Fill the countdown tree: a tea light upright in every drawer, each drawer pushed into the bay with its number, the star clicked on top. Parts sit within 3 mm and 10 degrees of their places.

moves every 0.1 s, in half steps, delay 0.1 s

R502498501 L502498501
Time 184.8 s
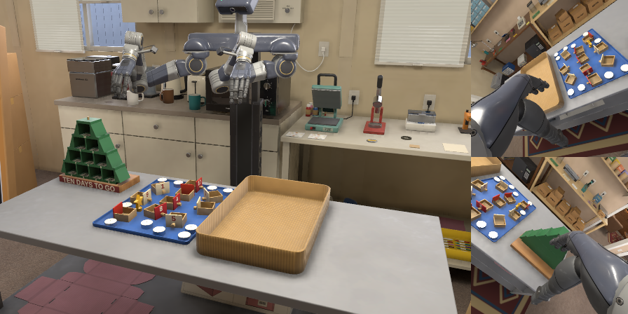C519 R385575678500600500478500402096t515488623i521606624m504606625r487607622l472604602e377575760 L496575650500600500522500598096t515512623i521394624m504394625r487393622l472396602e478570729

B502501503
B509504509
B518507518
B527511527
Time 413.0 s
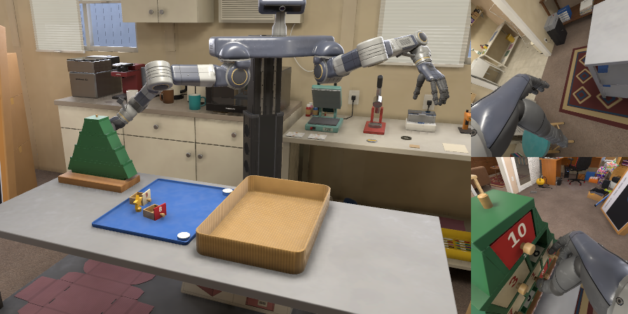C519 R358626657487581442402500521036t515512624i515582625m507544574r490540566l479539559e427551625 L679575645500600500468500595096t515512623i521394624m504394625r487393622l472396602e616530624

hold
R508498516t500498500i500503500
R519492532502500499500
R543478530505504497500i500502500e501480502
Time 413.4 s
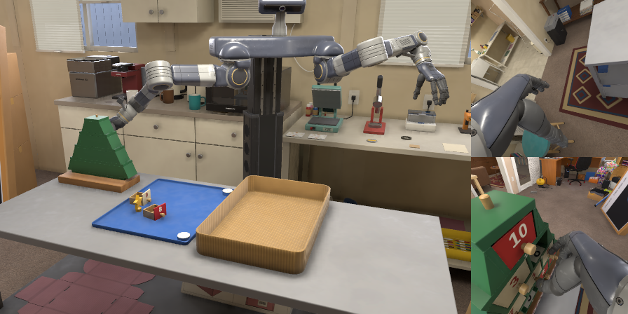C519 R358626658487581442402500521036t515512624i515582625m507544574r490540566l479539559e426551626 L679575645500600500468500595096t515512623i521394624m504394625r487393622l472396602e616530624

R565464510509506496500e516464473
R576454482513508495500e535458445
R579452463515508494500e555454424
R579452455515510494500e567454425
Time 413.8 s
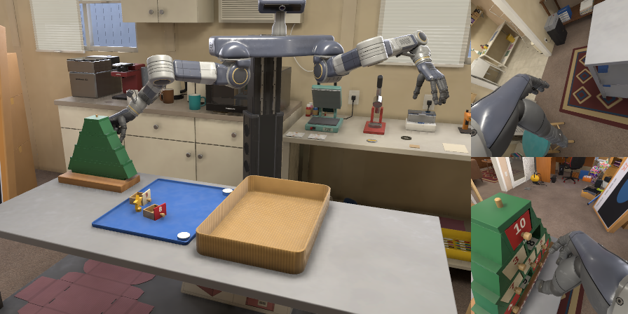C519 R370619661487585448403501525039t515510624i515584625m507544574r490540566l479539559e431544619 L679575645500600500468500595096t515512623i521394624m504394625r487393622l472396602e616530624

R581454452514510492500e582472417
R580460448514510492500e600512406
R576464443514510492500e617518408
R573474431514510492500
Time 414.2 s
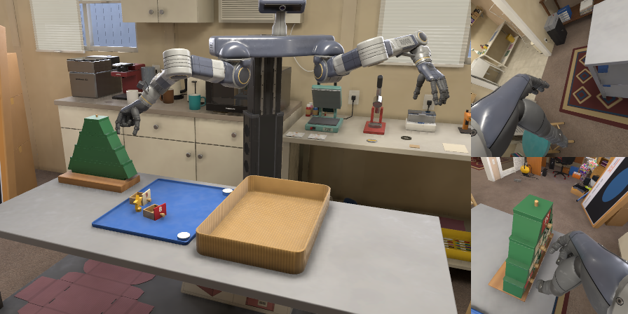C519 R388609651488591459406503533039t515510624i515584625m507544574r490540566l479539559e450540599 L679575645500600500468500595096t515512623i521394624m504394625r487393622l472396602e616530624

R569486422515510494500
R561500418515510494500e651486461
R552512414514510492500e642484482
R545522410513508493500e625490496
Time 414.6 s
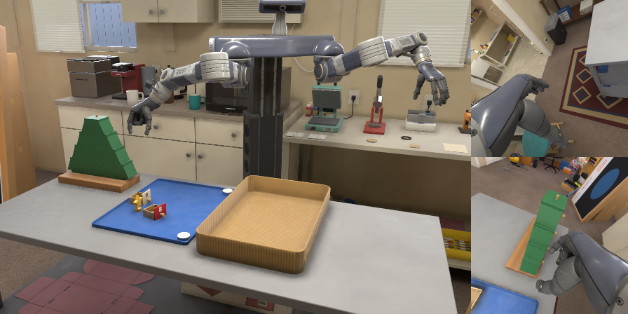C519 R403605635490595471409503541039t515510624i515584625m507544574r490540566l479539559e483539585 L679575645500600500468500595096t515512623i521394624m504394625r487393622l472396602e616530624

R536530408511506495500e606498503
R530538408509506496500e581510508
R526542409509508496500
R524544409509508496500
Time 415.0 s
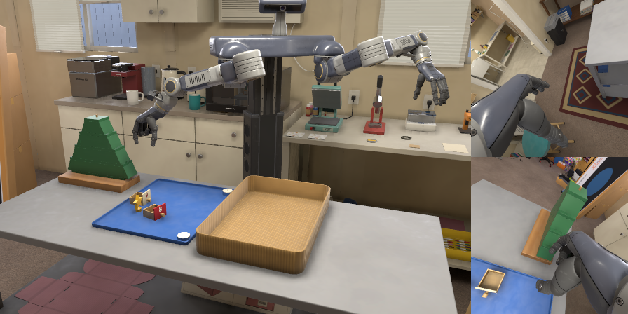C519 R412611616493598480411503546039t515510624i515584625m507544574r490540566l479539559e508539586 L679575645500600500468500595096t515512623i521394624m504394625r487393622l472396602e616530624

R522546410509506496500
R522546410507506496500e531566507
R522546410507508496500e522556507
R520546410507508496500e507550504
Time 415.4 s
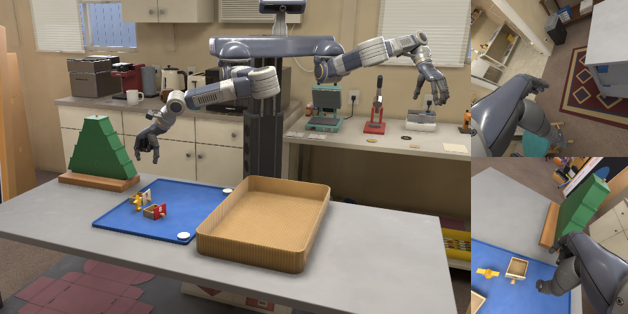C519 R417621596495599487414502550039t515510624i515584625m507544574r490540566l479539559e519553587 L679575645500600500468500595096t515512623i521394624m504394625r487393622l472396602e616530624

R520546410507506496500e497550503
R521546412507506496500e485542500
R520544416507506496500e479532497
R517540423507506496500e474528496
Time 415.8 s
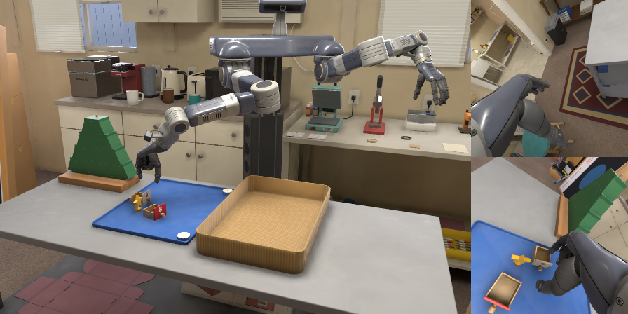C519 R421631577497600494416501555039t515510624i515584625m507544574r490540566l479539559e519564588 L679575645500600500468500595096t515512623i521394624m504394625r487393622l472396602e616530624

R517536431505504497500e472520495
R514530443503504497500
R511522454503504497500
R508514473
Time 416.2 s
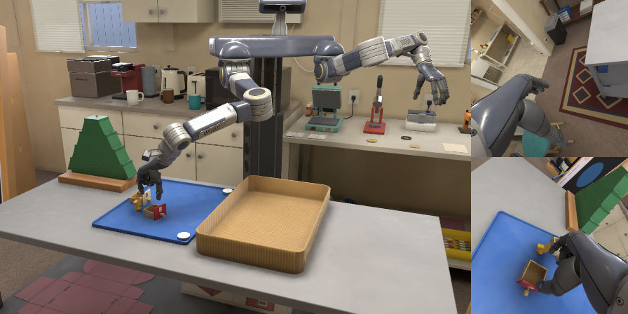C519 R425639561499600499419500559039t515510624i515584625m507544574r490540566l479539559e511571587 L679575645500600500468500595096t515512623i521394624m504394625r487393622l472396602e616530624

hold
hold
hold
hold
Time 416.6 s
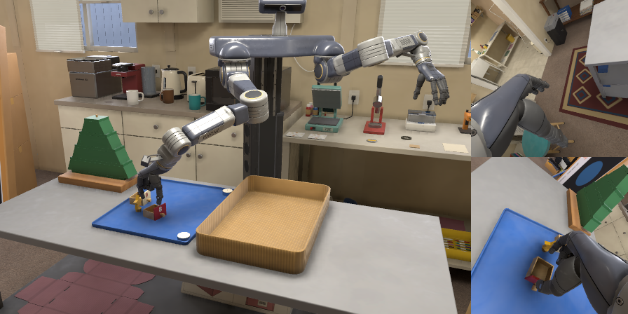C519 R426640559500600500419500559039t515510624i515584625m507544574r490540566l479539559e511571587 L679575645500600500468500595096t515512623i521394624m504394625r487393622l472396602e616530624

hold
R499504496
R498504494
hold
hold
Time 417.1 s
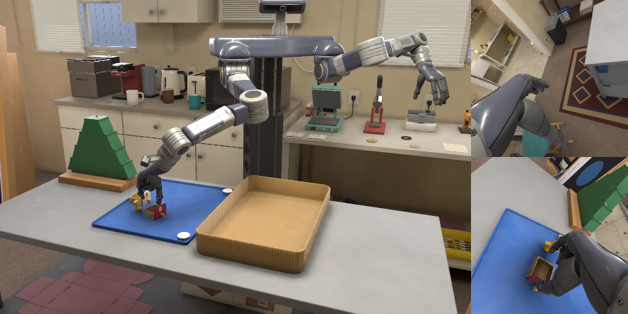C519 R426641559500600500419500559039t515510624i515584625m507544574r490540566l479539559e510571587 L679575645500600500468500595096t515512623i521394624m504394625r487393622l472396602e616530624

hold
R500520500500498500500
R500538500
R500542500500498500500
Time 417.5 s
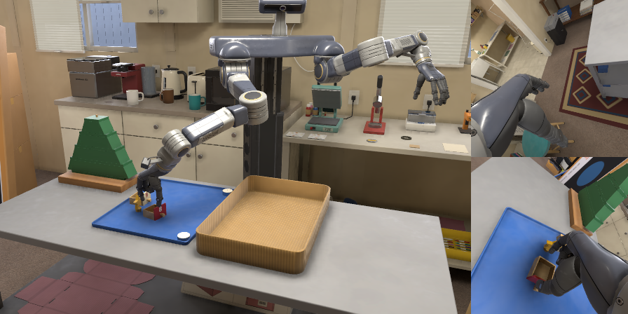C519 R426643559500600500419500558039t515510624i515584625m507544574r490540566l479539559e510572587 L679575645500600500468500595096t515512623i521394624m504394625r487393622l472396602e616530624

R499538498
R499532498e492510502
R501526498e494506502
hold
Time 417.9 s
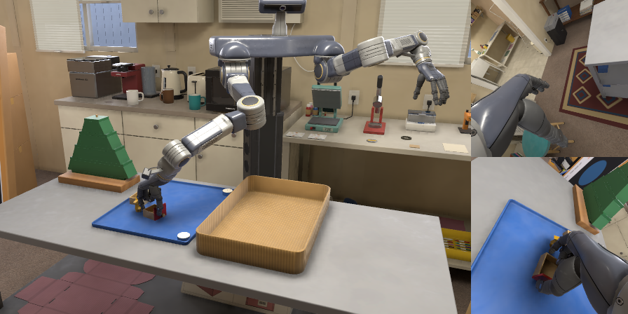C519 R425651559500600500418500558039t515510624i515584625m507544574r490540566l479539559e508576588 L679575645500600500468500595096t515512623i521394624m504394625r487393622l472396602e616530624

R499506498
hold
hold
Rt500504500i500496500
Rt500512500i500488500
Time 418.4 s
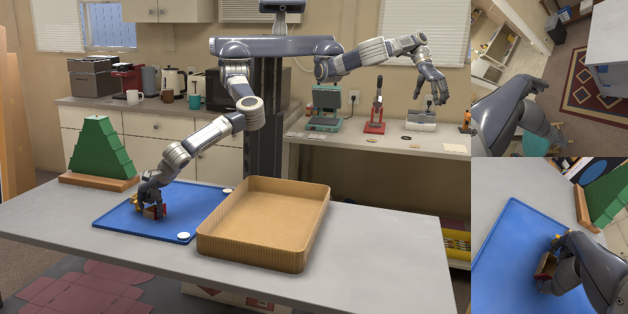C519 R425652559500600500418500558038t515510624i515584625m507544574r490540566l479539559e508577588 L679575645500600500468500595096t515512623i521394624m504394625r487393622l472396602e616530624

Rt500512500i500488500
Rt500499500i500499500
Rt501506499i501492499m500500499r500500499l500500499
Rt501515498i502485498m500500497r500500497l500500497
Rt501521496i502480496
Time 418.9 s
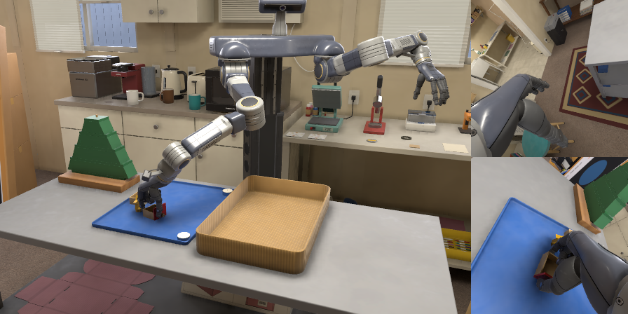C519 R425652559500600500418500558034t515513625i515580626m507544574r490540566l479539559e508577588 L679575645500600500468500595096t515512623i521394624m504394625r487393622l472396602e616530624

Rm500500497r500500497
Rt501522496i502479496m500500497r500500497l501501498
Rm500500497l501501498
R501500498m500500497r500500497l501501498
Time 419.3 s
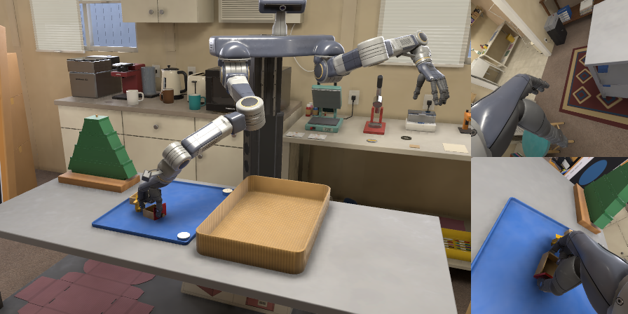C519 R425652559500600500418500558032t515514624i515578625m507544570r490540562l479540556e508577588 L679575645500600500468500595096t515512623i521394624m504394625r487393622l472396602e616530624

R502492499500496500500m500500497r500500497l500500498
R502486499500490500500
R502490501502484499500m500500497r500501497l500500498
R502496501502476501500
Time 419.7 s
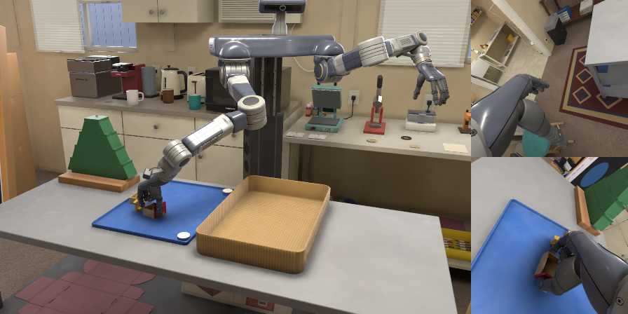C519 R426650559500600500415500553032t515514624i515578625m507544566r490540559l479540553e511576588 L679575645500600500468500595096t515512623i521394624m504394625r487393622l472396602e616530624

R502500501500470500500e528492505
R501502504500468500500m500501498r499501499l500501499
R502502506500466500500
R503502505500466500500e523484502
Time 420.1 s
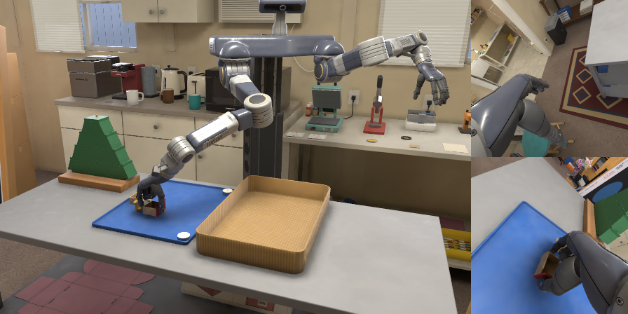C519 R426649560500600500407500536032t515514624i515578625m507544564r490541557l479541552e515575589 L679575645500600500468500595096t515512623i521394624m504394625r487393622l472396602e616530624

R503502503501466502500r500502499
R502502501501468502500
R501502504500472500500
R501502504500474500500e500466492
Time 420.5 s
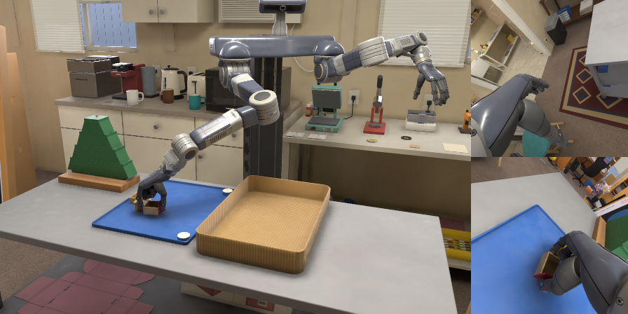C519 R426649561499600500401499510032t515514624i515578625m507545563r490543556l478542551e520572590 L679575645500600500468500595096t515512623i521394624m504394625r487393622l472396602e616530624

R502502501500476500500
R502502501500480500500
R502504501500484500500
R500506500500486500500
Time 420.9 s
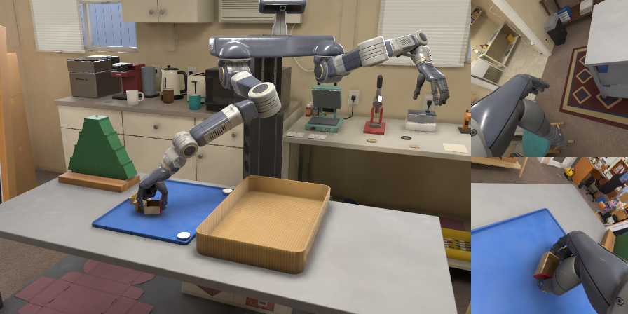C519 R426649562500600500400500492032t515514624i515578625m507545563r490543556l478542551e519565588 L679575645500600500468500595096t515512623i521394624m504394625r487393622l472396602e616530624

R499512498500490500500
R500516500
R501512498
hold
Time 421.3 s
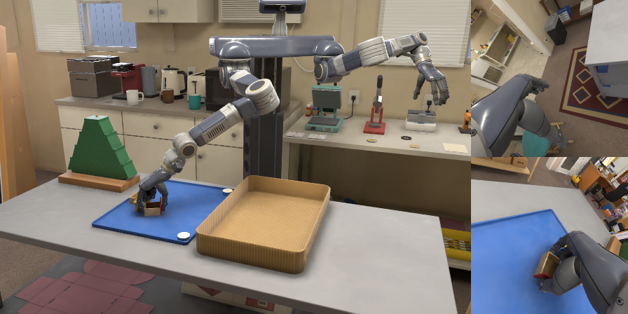C519 R426651563500600500401500485032t515514624i515578625m507545563r490543556l478542551e517563587 L679575645500600500468500595096t515512623i521394624m504394625r487393622l472396602e616530624

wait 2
Rt500511499i501489499
Rt499500500i500499500
Rt500498500i500501500
Rt500497500i500503500
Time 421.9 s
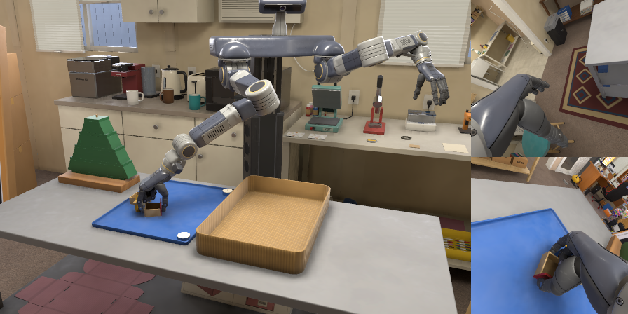C519 R426652563500600500401500485034t515513624i515579625m507545563r490543556l478542551e517564587 L679575645500600500468500595096t515512623i521394624m504394625r487393622l472396602e616530624

Rt500497500i500504500
Rt500497500
Rm500499503r500498502l500499502
Rm500499506r500499504l501497503
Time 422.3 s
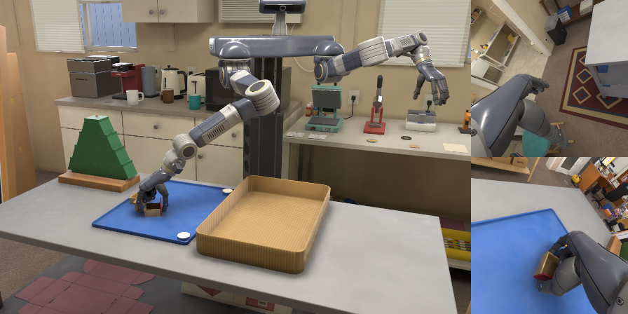C519 R426652563500600500401500485039t514510624i515583625m507545563r490543556l478542551e517564587 L679575645500600500468500595096t515512623i521394624m504394625r487393622l472396602e616530624

Rt501500500r500497505l501498505
Rm500500506r500499506l500500504
Rm500500506r500500504l500500503
Rr500500504
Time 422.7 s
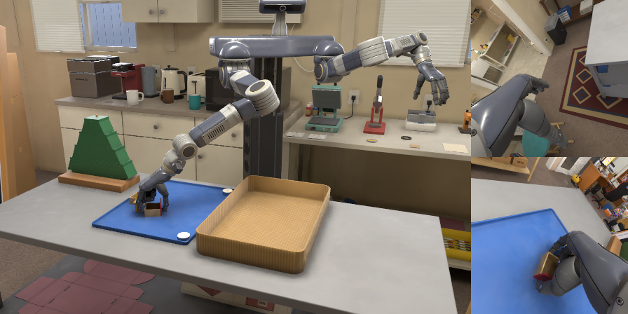C519 R426652563500600500401500485040t515509624i515584625m507544570r490540562l478540556e517564587 L679575645500600500468500595096t515512623i521394624m504394625r487393622l472396602e616530624

Rr500500502l500500502
R501492498t499505500i500495500m500500501r500500502l501500502
R501474498e499468496
R509460487498504501500i500495500r500500501e515472502
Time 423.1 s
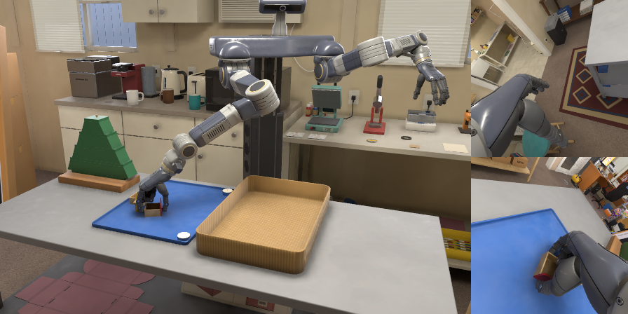C519 R426651563500600500401500485038t515510624i515583625m507544574r490540565l478539559e518563587 L679575645500600500468500595096t515512623i521394624m504394625r487393622l472396602e616530624

R525458469494512500500t500504500i500497500
R538468449492520500500t501503500i501496500
R551486433490526503500t501511499i501488499m500500498r500500498l500500498
R557500425486528502500t500502500i500497500m499500500r499500500l500500501e533548524
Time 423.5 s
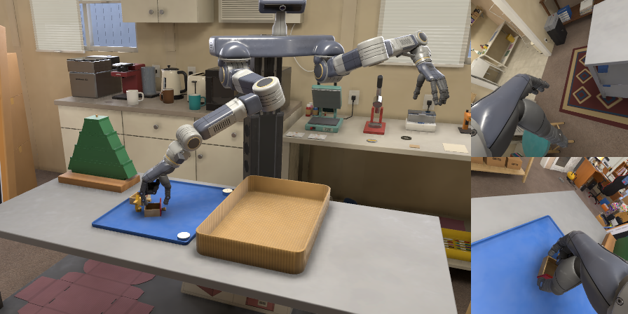C519 R431642556499600495400499493030t515515624i515577625m507544574r490540566l479539559e524562590 L679575645500600500468500595096t515512623i521394624m504394625r487393622l472396602e616530624

R557504423484530502500t500499500i500503500m500500501r500500501l500500501e517536516
R555504426486530502500r500500501e504528509
R554504428486530502500e498526507
R549504434488528501500e487518499
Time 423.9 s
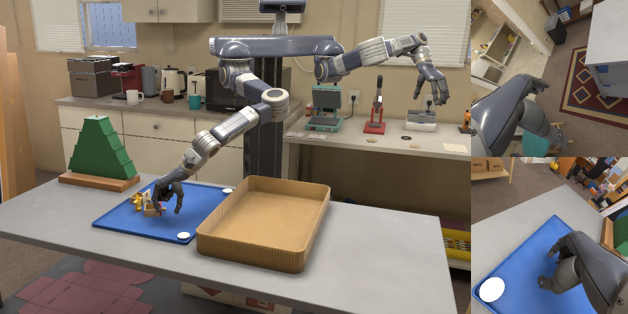C519 R444642540495599486401498516027t515517624i515576625m506544574r490540566l479539560e529572594 L679575645500600500468500595096t515512623i521394624m504394625r487393622l472396602e616530624

R545502441488524501500e481510492
R538502449490520501500e482504494
R532504457491516498500
R523504467494512500500
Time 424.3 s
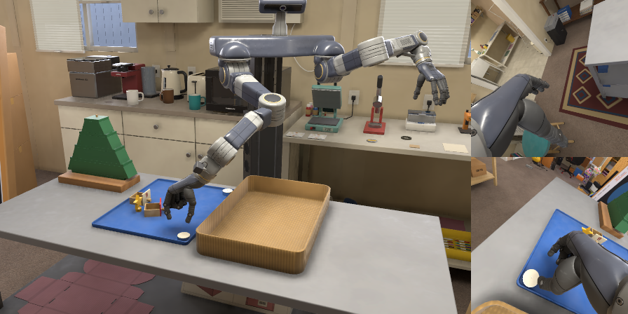C519 R454642527491597479406498534029t515517624i515577625m507544574r490540566l479539560e525575593 L679575645500600500468500595096t515512623i521394624m504394625r487393622l472396602e616530624

hold
hold
hold
R501502498
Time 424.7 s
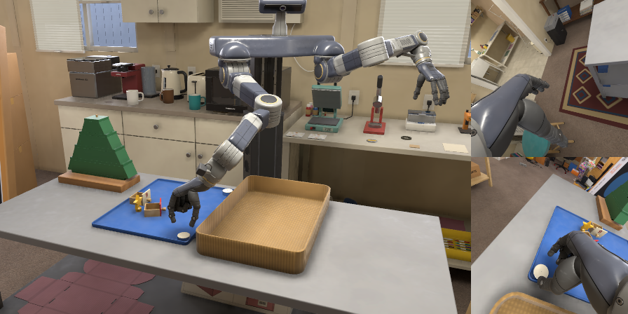C519 R456642523489597476408499539029t515517624i515577625m507544574r490540566l479539560e522576592 L679575645500600500468500595096t515512623i521394624m504394625r487393622l472396602e616530624

R501514498
R501538498
R499548498
R499542498
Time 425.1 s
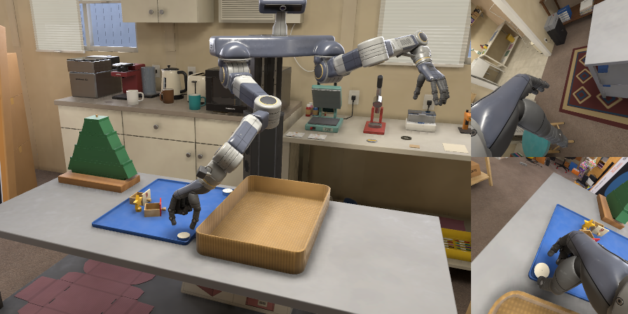C519 R457645523490597476408500539029t515517624i515577625m507544574r490540566l479539560e521577592 L679575645500600500468500595096t515512623i521394624m504394625r487393622l472396602e616530624

R496528501
R490514503
R486504504
R485502504
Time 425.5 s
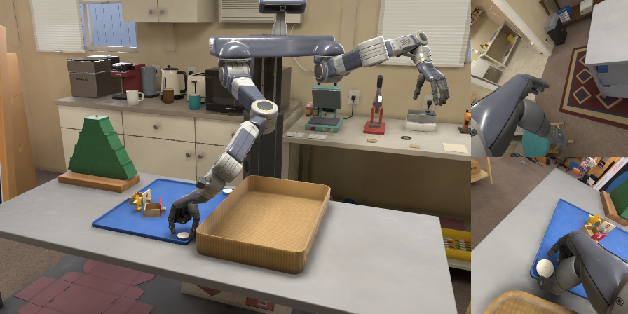C519 R455652523490597476408500539029t515517624i515577625m507544574r490540566l479539560e518581592 L679575645500600500468500595096t515512623i521394624m504394625r487393622l472396602e616530624

R483502505e502492499
R483502506
R485502506
R485504504
